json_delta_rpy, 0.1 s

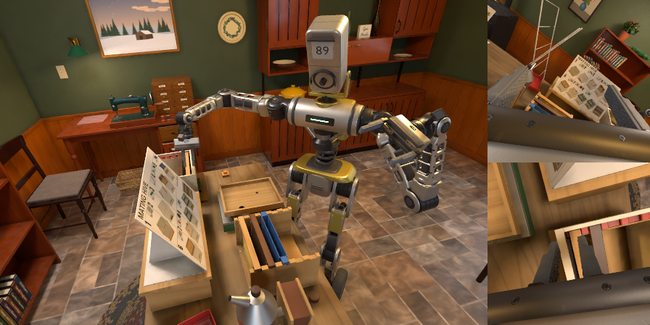R 392 -503 212, 26 19 -95, 71 -70 6, 27. L 395 254 488, 83 -56 -7, -49 -78 39, 110. Base. Camera 1110 312 826, -70 -49 -51, -55 83 -5

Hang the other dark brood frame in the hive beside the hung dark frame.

{"right": {"position": {"x": 8.1, "y": 22.4, "z": 0.5}, "rotation": {"roll": -1.9, "pitch": -0.6, "yaw": -0.2}}}
